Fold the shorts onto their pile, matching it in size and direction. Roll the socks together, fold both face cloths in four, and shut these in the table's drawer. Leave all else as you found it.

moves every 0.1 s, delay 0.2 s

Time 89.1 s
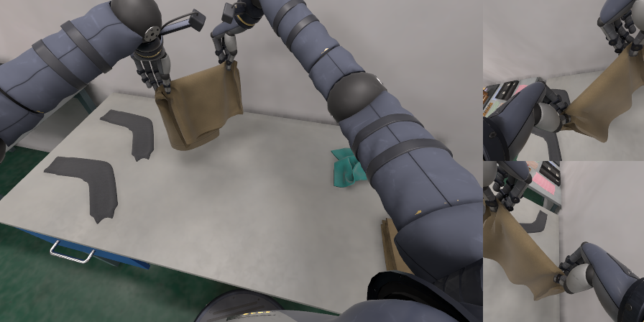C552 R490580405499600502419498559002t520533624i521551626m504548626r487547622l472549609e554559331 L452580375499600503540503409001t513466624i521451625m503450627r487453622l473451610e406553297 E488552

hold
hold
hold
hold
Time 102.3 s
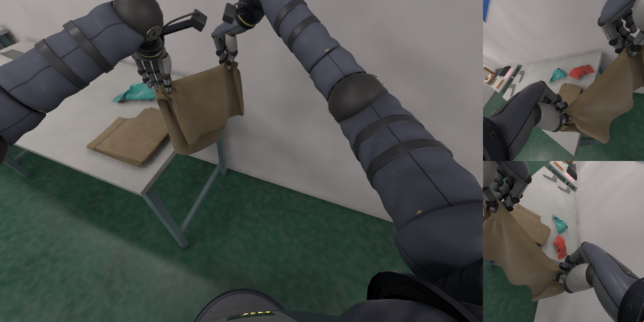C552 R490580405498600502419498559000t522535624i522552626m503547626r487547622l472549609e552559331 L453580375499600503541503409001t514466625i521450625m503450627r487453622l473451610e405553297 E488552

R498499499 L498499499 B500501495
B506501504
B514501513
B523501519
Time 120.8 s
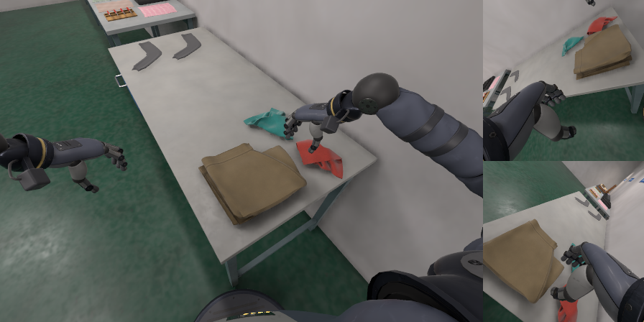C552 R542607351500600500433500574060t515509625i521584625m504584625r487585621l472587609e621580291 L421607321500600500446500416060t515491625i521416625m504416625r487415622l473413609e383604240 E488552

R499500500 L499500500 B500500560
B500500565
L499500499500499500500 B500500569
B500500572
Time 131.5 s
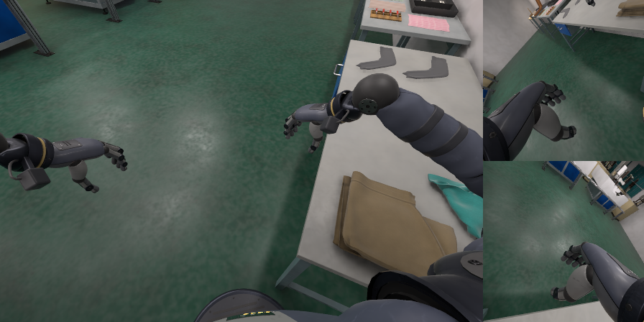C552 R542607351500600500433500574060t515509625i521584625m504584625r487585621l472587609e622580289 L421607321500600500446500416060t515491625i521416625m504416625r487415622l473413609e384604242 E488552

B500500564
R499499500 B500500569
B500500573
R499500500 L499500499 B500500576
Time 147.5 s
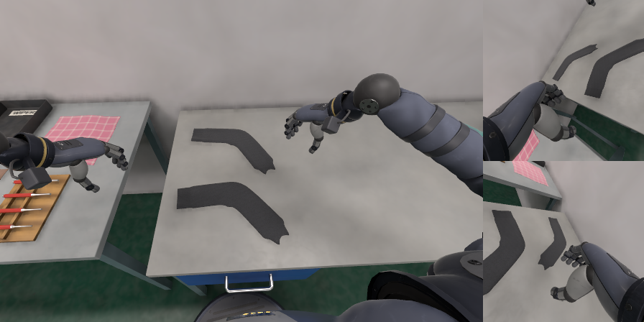C552 R543607351500600500433500574060t515509625i521584625m504584625r487585621l472587609e622580290 L421607321500600500446500416060t515491625i521416625m504416625r487415622l473414609e384604240 E488552

B504499484
R498499499 L499499498 B502499490
hold
L499500499
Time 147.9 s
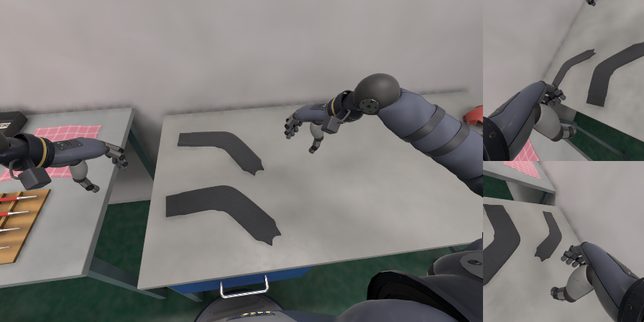C552 R543607351500600500433500574060t515509625i521584625m504584625r487585621l472587609e622580288 L421607321500600500446500416060t515491625i521416625m504416625r487415622l473414609e384604243 E488552

hold
hold
B500500500
R500503500 L500503500
R500510500e500509500 L500510500e500509500
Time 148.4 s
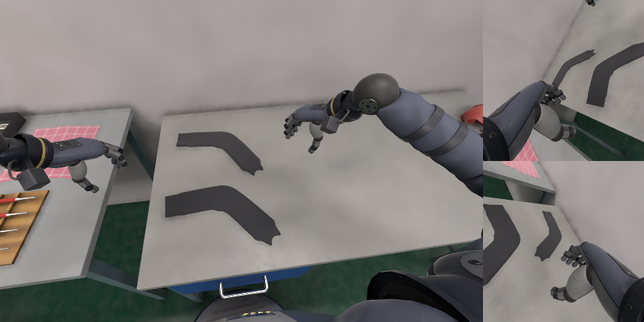C552 R542607351500600500433500574060t515509625i521584625m504584625r487585621l472587609e622580289 L421607321500600500446500416060t515491625i521416625m504416625r487415622l473414609e384604242 E488552

R500518500e500518500 L500517500e500518500
R500523500e500522499 L500523500e500522499
R500523500e500521499 L500524500e500522498
R500522500e500521499 L500523500e500522499
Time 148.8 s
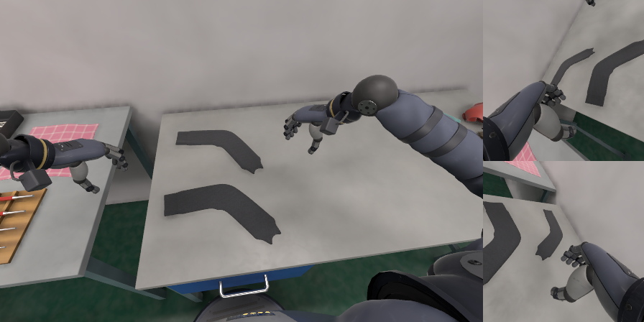C552 R542608351500600500433500574060t515509625i521584625m504584625r487585621l472587609e622580289 L421607321500600500446500416060t515491625i521416625m504416625r487415622l473414609e384604242 E488552

R500521500e500521500 L500521499e500521500
R500521500e500521500 L500521499e500521500
R500517500e500520501 L500517500e500520502
R500510500e499516502 L500510500e499515504
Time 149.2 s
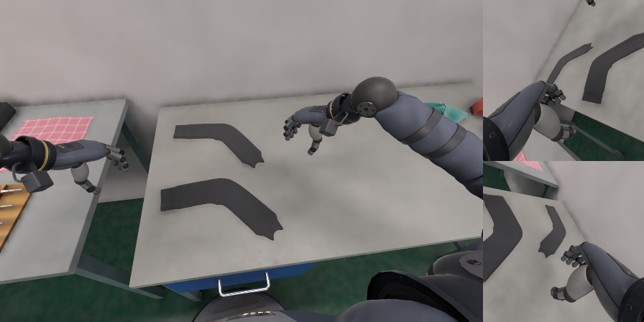C552 R542608351500600500433500574060t515509625i521584625m504584625r487585621l472587609e622582288 L421608321500600500446500416060t515491625i521416625m504416625r487415622l473414609e384606241 E488552

L500503500
hold
hold
hold
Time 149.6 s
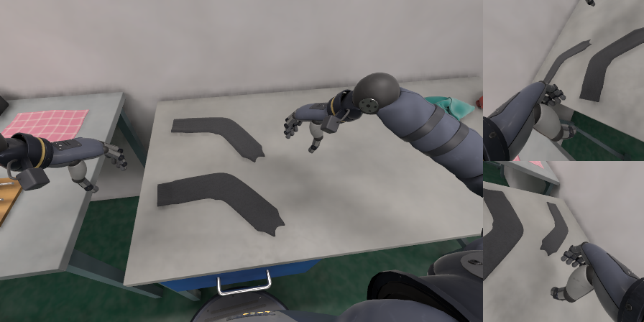C552 R542606351500600500433500574060t515509625i521584625m504584625r487585621l472587609e622580289 L421606321500600500446500416060t515491625i521416625m504416625r487415622l473414609e384604242 E488552

hold
R497502502t500505500i500495500m500495500r500495500l500495500 L503501509500498500500t500494500i500506501m500505500r500505500l500504500
R493503505500501500500 L505501520500496500500
R489505508500502500500i500495500m500495500r500495500l500495500 L508502531500494500500t500494500i500505500m500505500r500505500l500504500
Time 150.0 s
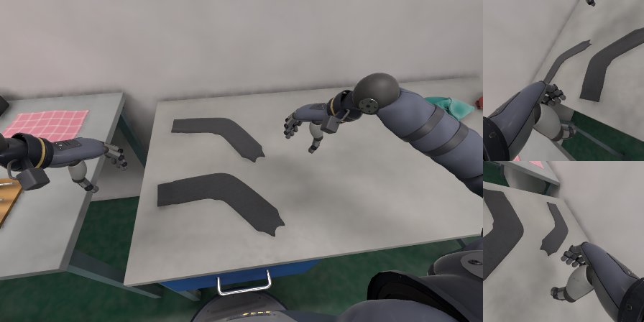C552 R542607351500600500433500574060t515509625i521584625m504584625r487585621l472587609e622580289 L421606321500600500446500416060t515491625i521416625m504416625r487415622l473414609e384604242 E488552

R486506510500502500500t500499500i500499500m500499500r500497500l500497500 L510504539500492500500t500495500m500501500r500503500l500503500
R485508510500502500500t501511499i500494500m500497499 L511505542500491500500t501482497i500508499m500504499
R485508510500502500500t500502500i500498500m500498500 L511506542501490500500t500495499i500503500m500502500
R485509510500502500500t500511498i500494499m500496499 L510507541501490501500t500504500i500499500
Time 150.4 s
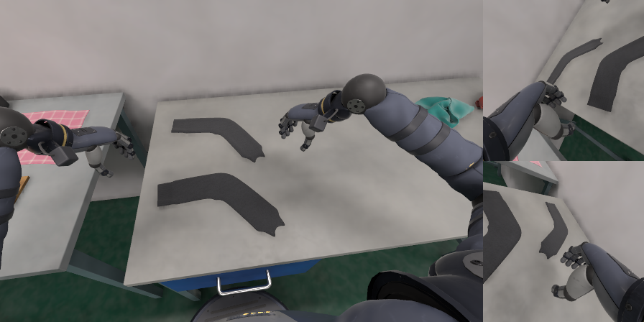C552 R538609354500600500434500576051t515513625i521579625m504579626r487579621l472581609e618584293 L424608334500600499454499411047t515484625i521422625m504421625r487421622l473419609e388604254 E488552

R485510510500502500500t499497500i500502500m500500501 L510509541501490501500
R485512509501502500500m500501500 L510510542501491500500
R486512509501502500500t500495501 L510511542501491500500
R486513508500502500500i500501500 L510511541501491500500
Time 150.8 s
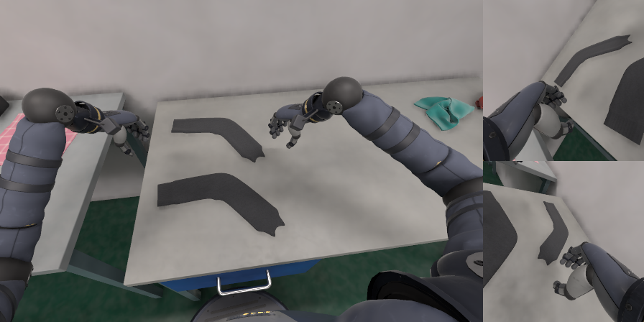C552 R531613358500600499437500577039t515521624i521574625m504576625r487578621l472580609e611589298 L429611352500600499468499405043t515481624i521423625m504423625r487422622l473420609e397604267 E488552

R486513509501502500500 L509512540502491500500
R486514508 L509515540502492500500t500501500
R486516508501501501500 L509518539502493500500
R487517508501502501500 L508520538502493500500
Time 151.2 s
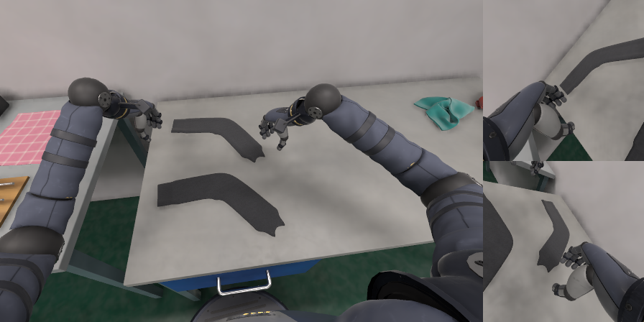C552 R526618362500600500439500579046t515516624i521577625m504577625r487578621l472580609e604593301 L433615369500600499479500402045t515483624i521423625m504423625r487422622l473420609e406601279 E488552

R488518507 L508522537502493500500
R488519507501501501500 L508523536502493500500
R488519506502501501500 L507523534502494500500
R490515504 L505519526502495501500
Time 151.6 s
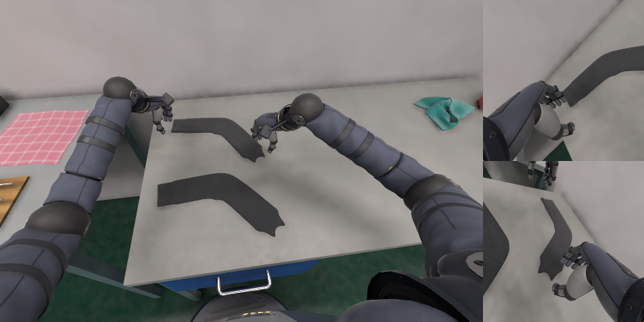C552 R519626366499600501441499581046t515516624i521577625m504578625r487578621l472580609e599598303 L437624388500600501491501400046t515484624i521423625m504423625r487422622l473420609e417597288 E488552

R494510503 L504514517502496501500
R497505501 L502507509
hold
hold
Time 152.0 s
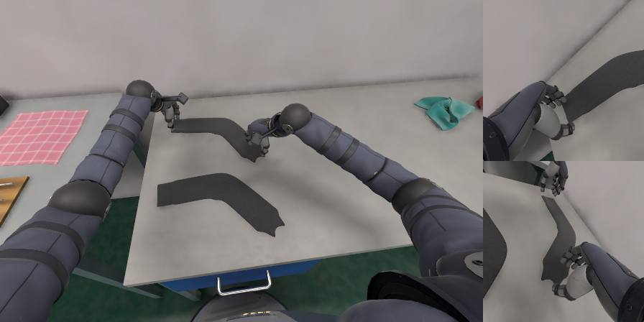C552 R515633368498600503442497581046t515516624i521577625m504578625r487578621l472580609e595601302 L440633400500600503499503400046t515484624i521423625m504423625r487422622l473420609e427592295 E488552

hold
R499506500500501501500 L499507500
R497513500 L499514500500500499500
R496515500 L499516500
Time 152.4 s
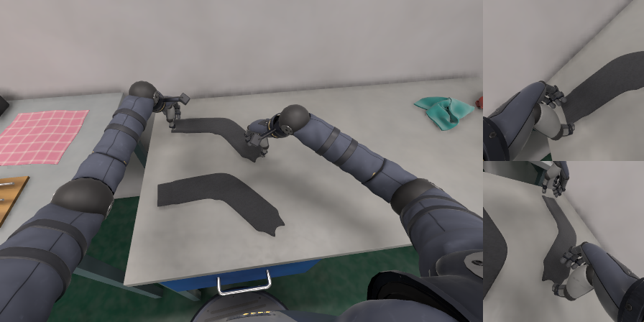C552 R514633368498600503441497581046t515516624i521577625m504578625r487578621l472580609e595601303 L440633401500600504499504400046t515484624i521423625m504423625r487422622l473420609e428591296 E488552

R496513500 L499514500
R497508500 L499509500
hold
hold
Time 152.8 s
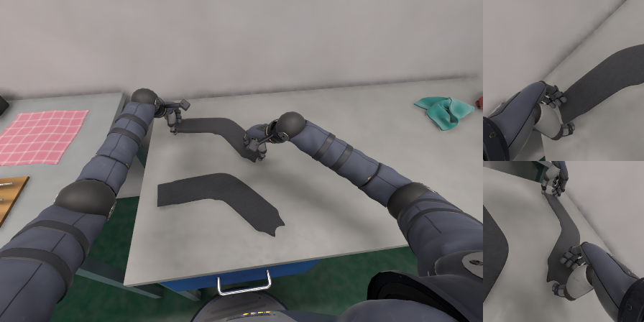C552 R513638368498600503442496582046t515516624i521577625m504578625r487578621l472580609e593604301 L439639401500600503499503400046t515484624i521423625m504423625r487422622l473420609e429592295 E488552

hold
R500501500 L500501500
R500503500
R500503500 L500501500
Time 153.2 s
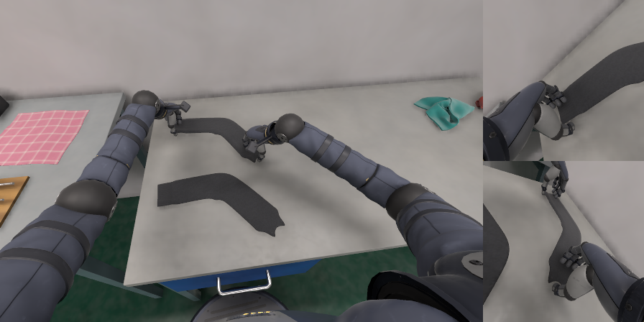C552 R513640368498600503442496582046t515516624i521577625m504578625r487578621l472580609e593604301 L439640401500600504499504400046t515484624i521423625m504423625r487422622l473420609e429592296 E488552

R500503500 L500501500
R500503500
R500504500 L500501500
hold
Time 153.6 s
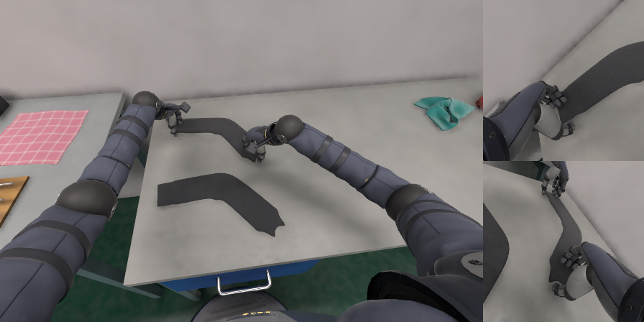C552 R513641369497600503442496582046t515516624i521577625m504577625r487578621l472580609e593604301 L439641401500600504499504400046t515484624i521423625m504423625r487422622l473420609e429592296 E488552

L500502500
hold
hold
Rt500505500i500496500m500496500r500496500l500496500 Lt500496500i500504500m500504500r500504500l500503500
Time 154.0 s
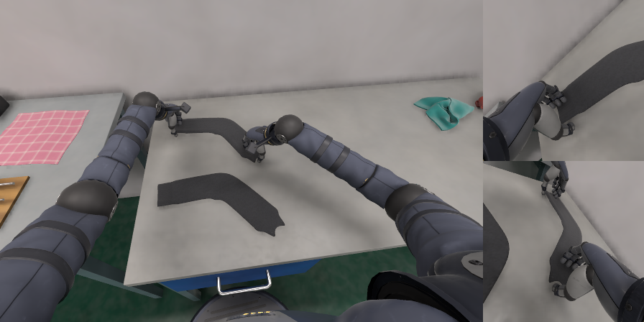C552 R513641369498600503442496582046t515516624i521577625m504577625r487578621l472580609e592604301 L439641401500600504499504400046t515484624i521423625m504423625r487422622l473420609e429592296 E488552

Rm500495500r500495500l500495500 L500501501t500495500m500505500r500505500
R500503501i500496500r500495500l500495500 L500501502i500504500r500505500l500504500
R499503502t500505500i500496500m500495500r500495500l500495500 L500501503t500496500i500504500m500505500r500505500l500504500
R499503502t500505500i500496500m500495500r500495500l500495500 L500500503t500497500i500504500m500505500r500505500l500504500
R499503502t500505500i500496500m500495500r500495500l500495500 L500501502t500496500i500504500r500505500l500504500
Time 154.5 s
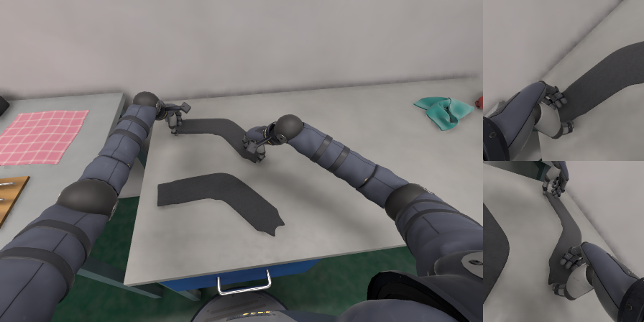C552 R512641369498600503442497582040t515518625i521573625m504573625r487573621l472575609e592604302 L439641401500600504499504400037t515480624i521427625m504428625r488427622l473424609e429592296 E488552

R499503502t500506500i500496500m500495500r500495500l500495500 L500501503t500496500i500504500m500505500r500505500l500504500
R499503502t500507499i500496500m500495500r500495500l500495500 L500502503t500496500i500504500m500504500r500505500l500504500
R499503502t500507499i500496500m500495500r500495500l500495500 Lt500496500i500504500m500504500r500505500l500505500
R499504501t500507500i500496500m500495500r500495500l500495500 L500503501t500496500i500504500m500505500r500505500l500505500
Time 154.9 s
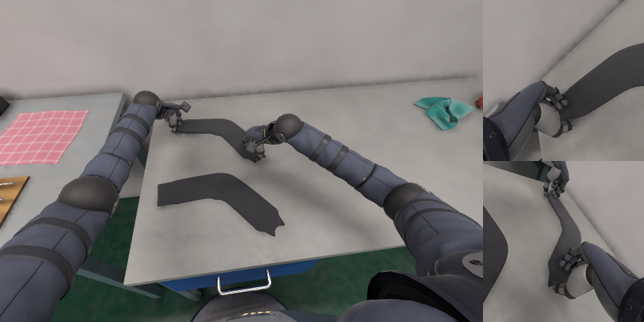C552 R512641370498600503442497582032t515520625i521568625m504566625r487567621l472568609e592604302 L439641402500600504499504400028t515476624i521432625m504434625r488433622l472429609e430591297 E488552

Ri500496500m500495500r500495500l500495500 Lt500496500i500504500r500505500l500506500
Rt501505500i500496500m500495500r500495500l500495500 L500504501t500495500i500504500m500505500r500505500l500506500
R500505501t501507500i500496500m500495500r500495500l500495500 Lt500495500i500504500m500505500r500505500l500506500
Rt501507499i500495500m500495500r500495500l500495500 Lt500495500i500504500m500505500r500505500l500506500
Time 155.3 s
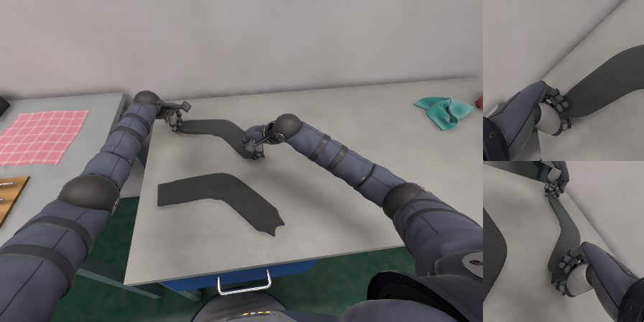C552 R512641370498600503442496581021t514526625i521563625m504560625r487560621l472562609e591605302 L439641403500600504499504400019t515472624i521437625m504439625r488440622l472436610e431590298 E488552

Rt500507500i500495500m500495500r500495500l500494500 Lt500494500i500504500m500505500r500505500l500506500
Rt500507500i500495500m500495500r500495500l501494500 Lt500494500i500504500m500505500r500505500l500506500
Rt500506500i500495500m500495500r500495500l501494500 Lt500493499i500504500m500505500r500506500l500506500
Rt500508499i500495500m500495500r500495500l501495500 Lt500493499i500504500m500505500r500506500l500506500
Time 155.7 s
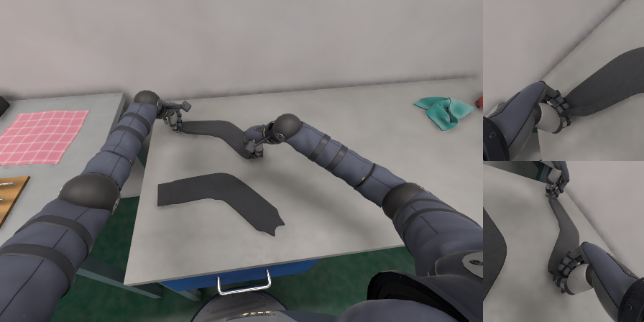C552 R512641370498600503442496581011t515531625i521558625m504555625r487555622l472556609e591605302 L439641403501600504499504400011t515469625i521442625m504444625r487445622l472442610e431590298 E488552

Rt500509499i500495500m500494500r500495500 Lt500494500i500504500m500505500l501505499
Rt500508499i500495499 Lt500494500i500505500m500505500
Rt500507500i500494499m500499500 L499505499i500505500m500500499
Rt500508498i500496499m500497499 Lt500497499i500506499m500500499
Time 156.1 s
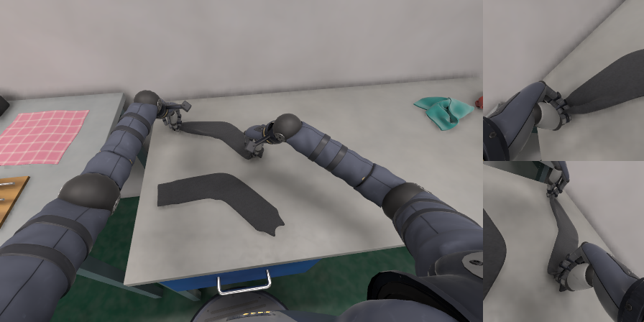C552 R512641370497600503442496581000t515536625i521552626m504549626r487548622l473549609e591605302 L439641403501600504499504400001t515464625i521446626m504450626r487452622l472450609e431590298 E488552

Rt502522492i499489496m501493497 Lt500489497i500505498m500504498
Rt504537481i497480491m501488494 Lt502476491i499512495m500508497
Rt507547471i496474486m502485491 Lt504461481i498519491m501512495
Lt507451470i497525486m502515492
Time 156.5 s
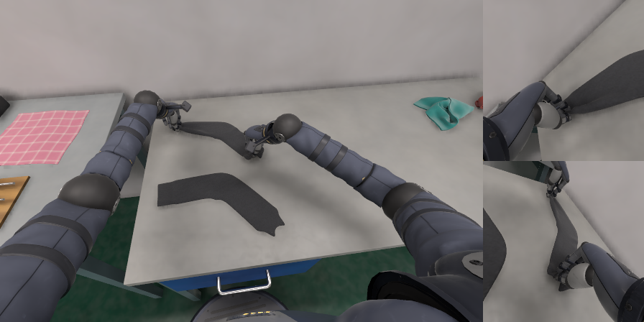C552 R512641370497600504442496581000t515538626i522551626m504549626r487547622l473549609e591605302 L439641403501600504499504400000t515464626i521449626m504449626r487453622l473451609e431590298 E488552

R500505499t506546471 L499505500
R501501499 L499501499
R501495499m502486492 L499495498
R501487497 L500487496499499500500
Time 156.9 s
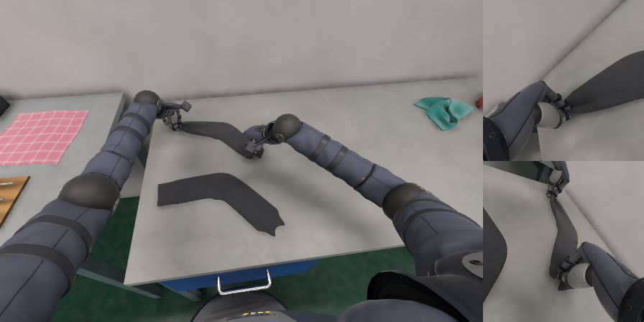C552 R511641370497600503442496581000t515542624i522551626m503548626r487547622l473549609e591605302 L439641403501600504499504400000t515462625i522447626m503450626r487453622l473451609e431590298 E488552

R501480494 L501480494t506453471
R501477491t507543473 L501477491
R501478490499499499500 L501478490
R501480490 L501480489
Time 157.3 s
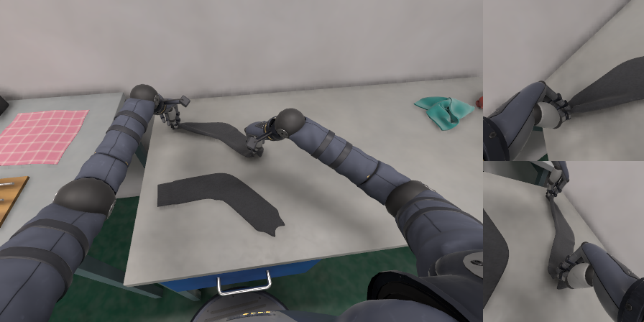C552 R512634368498600503442496582000t515542624i522551626m504548626r487547622l473549609e593603302 L439635400500600503500503400000t515461625i522447626m503450626r487453622l473451609e429591296 E488552

R501481489500499500500 L501482487
R502483488500499500500 L502483485
R502484487 L501484483
R501485485500499500500 L501485482
